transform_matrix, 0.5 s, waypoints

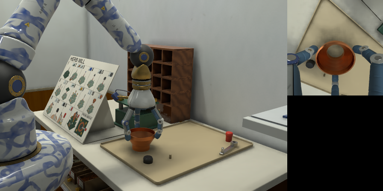R 465 4 880, 0 -1 -100, 99 12 0, 92, tips 0 -54 147, 47 27 147, -47 27 147. Base. Camera -52 -717 1219, 57 79 -23, 81 -59 1
matrix: -0.119 0.993 -0.003 0.465 0.993 0.119 -0.005 0.004 -0.005 -0.004 -1.000 0.880; gripper: 0.092; thumb: 0.000 -0.054 0.147; index: 0.047 0.027 0.147; middle: -0.047 0.027 0.147
base: 0.000 0.000 0.000

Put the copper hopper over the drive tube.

matrix: -0.119 0.993 -0.004 0.466 0.993 0.119 -0.005 0.006 -0.005 -0.004 -1.000 0.895; gripper: 0.071; thumb: 0.000 -0.021 0.140; index: 0.005 0.003 0.133; middle: -0.006 0.004 0.133
